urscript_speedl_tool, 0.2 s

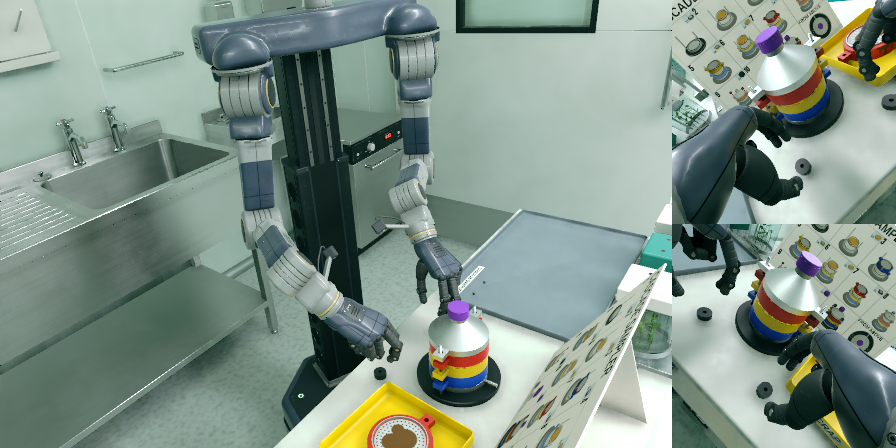R -1 683 762, 11 99 13, 93 -5 -37, 51, tips 15 14 124, 23 80 125, 7 80 125, -10 40 67, -22 39 59. L 134 682 890, -10 99 -13, -55 6 83, 47, tips 15 -16 124, 24 -78 125, 6 -78 125, -10 -40 66, -21 -39 60. Base. Camera 1536, -5 46 88, 99 11 0

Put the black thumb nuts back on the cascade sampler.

speedl(in_tool([-0.010, 0.010, 0.094, 0.19, 0.00, 0.07]), a=5) # right
rq_move(119) # right
set_thumb([0.000, 0.000, 0.000]) # right
set_index([0.000, 0.000, 0.000]) # right
set_middle([0.000, 0.000, 0.000]) # right
set_ring([0.000, 0.000, 0.000]) # right
set_little([0.000, 0.000, 0.000]) # right
speedl(in_tool([-0.010, -0.008, 0.097, -0.20, 0.00, -0.03]), a=5) # left
rq_move(120) # left
set_thumb([0.000, 0.000, 0.000]) # left
set_index([0.000, 0.000, 0.000]) # left
set_middle([0.000, 0.000, 0.000]) # left
set_ring([0.000, 0.000, 0.000]) # left
set_little([0.000, 0.000, 0.000]) # left
set_base([0.000, 0.000, 0.00])
